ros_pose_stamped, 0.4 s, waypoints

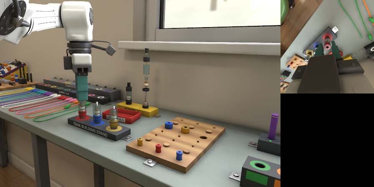R 648 463 90, -1 -1 -100, 48 88 -1, 29. Base. Camera 277 -80 246, 74 63 -23, 65 -76 2
pose: {position: {x: 0.6477, y: 0.4627, z: 0.0902}, orientation: {x: -0.247, y: -0.969, z: 0.004, w: 0.004}}
gripper: {position: 0.0290}
base: {forward: 0.0000, left: 0.0000, turn_left: 0.000}

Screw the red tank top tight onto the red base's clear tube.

pose: {position: {x: 0.6476, y: 0.4631, z: 0.0905}, orientation: {x: 0.201, y: -0.980, z: 0.001, w: 0.003}}
gripper: {position: 0.0130}
base: {forward: 0.0001, left: -0.0002, turn_left: 0.000}
